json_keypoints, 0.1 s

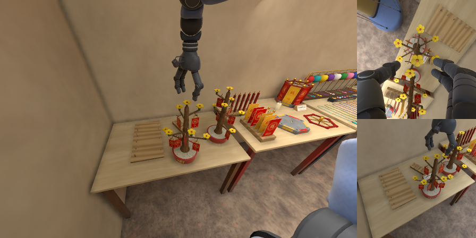R 653 -177 482, 0 0 -100, 91 41 0, 78, tips 0 -51 177, 15 50 178, -15 49 178. Base. Head -12 37. Camera 139 -23 727, 78 -17 -60, -21 -98 0
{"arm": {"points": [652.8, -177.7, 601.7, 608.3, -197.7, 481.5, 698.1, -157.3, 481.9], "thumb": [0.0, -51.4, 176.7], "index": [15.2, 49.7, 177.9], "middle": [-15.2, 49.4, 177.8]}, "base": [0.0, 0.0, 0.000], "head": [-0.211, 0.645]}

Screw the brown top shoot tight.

{"arm": {"points": [655.2, -177.4, 575.9, 619.3, -189.2, 455.9, 691.1, -167.0, 455.8], "thumb": [0.0, -40.0, 176.6], "index": [15.2, 38.2, 177.9], "middle": [-15.2, 37.9, 177.8]}, "base": [-0.1, 0.0, 0.000], "head": [-0.209, 0.645]}
